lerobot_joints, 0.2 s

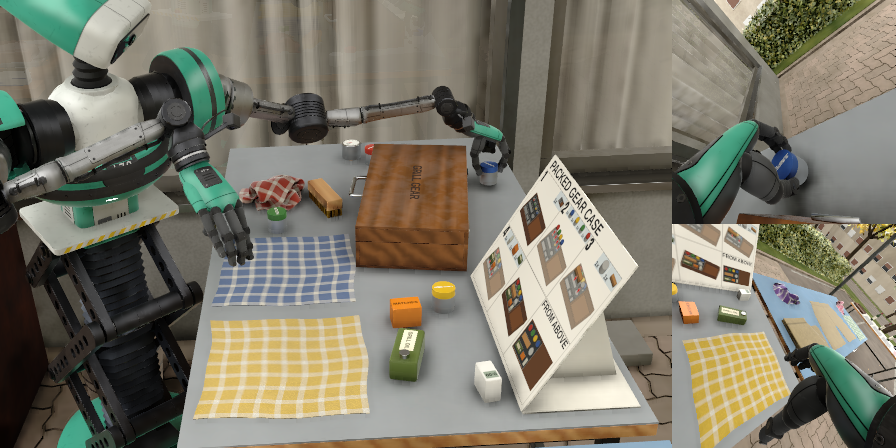R joints 100 26 -77 111 -120 97 -101, 483 7 1045, 0 0 -100, 100 0 0, 96, tips 15 -12 123, 21 106 124, 4 106 125, -13 107 122, -28 104 102. L joints 14 62 36 47 32 -56 13, 327 870 869, 3 9 -100, -42 -90 -9, 37, tips 15 -19 125, 24 -70 125, 7 -72 125, -10 -40 59, -21 -40 53. Torso joints 235. Base. Camera 1545 -617 1702, -69 56 -46, 64 77 -3
{"right_j1.pos": 99.8, "right_j2.pos": 26.4, "right_j3.pos": -77.4, "right_j4.pos": 110.8, "right_j5.pos": -120.5, "right_j6.pos": 96.7, "right_j7.pos": -101.0, "right_grip.pos": 100, "right_thumb_x.pos": 14.9, "right_thumb_y.pos": -12.0, "right_thumb_z.pos": 123.1, "right_index_x.pos": 21.1, "right_index_y.pos": 105.6, "right_index_z.pos": 124.2, "right_middle_x.pos": 3.9, "right_middle_y.pos": 106.3, "right_middle_z.pos": 125.3, "right_ring_x.pos": -12.5, "right_ring_y.pos": 106.7, "right_ring_z.pos": 121.6, "right_little_x.pos": -28.2, "right_little_y.pos": 104.3, "right_little_z.pos": 102.2, "left_j1.pos": 14.1, "left_j2.pos": 62.2, "left_j3.pos": 36.0, "left_j4.pos": 46.8, "left_j5.pos": 31.7, "left_j6.pos": -55.5, "left_j7.pos": 12.8, "left_grip.pos": 39, "left_thumb_x.pos": 15.0, "left_thumb_y.pos": -18.7, "left_thumb_z.pos": 124.5, "left_index_x.pos": 24.2, "left_index_y.pos": -69.6, "left_index_z.pos": 125.1, "left_middle_x.pos": 6.8, "left_middle_y.pos": -72.0, "left_middle_z.pos": 125.3, "left_ring_x.pos": -9.6, "left_ring_y.pos": -39.9, "left_ring_z.pos": 58.7, "left_little_x.pos": -21.3, "left_little_y.pos": -39.8, "left_little_z.pos": 53.2, "t1.pos": 234.8, "forward.pos": 0.0, "left.pos": 0.0, "turn_left.pos": 0.0}

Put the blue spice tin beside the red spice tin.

{"right_j1.pos": 99.8, "right_j2.pos": 26.5, "right_j3.pos": -77.4, "right_j4.pos": 110.9, "right_j5.pos": -120.5, "right_j6.pos": 96.7, "right_j7.pos": -101.0, "right_grip.pos": 100, "right_thumb_x.pos": 14.9, "right_thumb_y.pos": -12.0, "right_thumb_z.pos": 123.1, "right_index_x.pos": 21.1, "right_index_y.pos": 105.6, "right_index_z.pos": 124.3, "right_middle_x.pos": 3.9, "right_middle_y.pos": 106.3, "right_middle_z.pos": 125.3, "right_ring_x.pos": -12.6, "right_ring_y.pos": 106.7, "right_ring_z.pos": 121.6, "right_little_x.pos": -28.2, "right_little_y.pos": 104.3, "right_little_z.pos": 102.2, "left_j1.pos": 13.3, "left_j2.pos": 64.0, "left_j3.pos": 37.8, "left_j4.pos": 49.1, "left_j5.pos": 32.2, "left_j6.pos": -59.2, "left_j7.pos": 12.7, "left_grip.pos": 23, "left_thumb_x.pos": 15.5, "left_thumb_y.pos": -31.4, "left_thumb_z.pos": 122.3, "left_index_x.pos": 22.7, "left_index_y.pos": -63.9, "left_index_z.pos": 123.6, "left_middle_x.pos": 6.5, "left_middle_y.pos": -65.0, "left_middle_z.pos": 123.3, "left_ring_x.pos": -9.7, "left_ring_y.pos": -40.8, "left_ring_z.pos": 57.5, "left_little_x.pos": -21.1, "left_little_y.pos": -40.6, "left_little_z.pos": 52.1, "t1.pos": 234.9, "forward.pos": -0.1, "left.pos": 0.0, "turn_left.pos": 0.0}
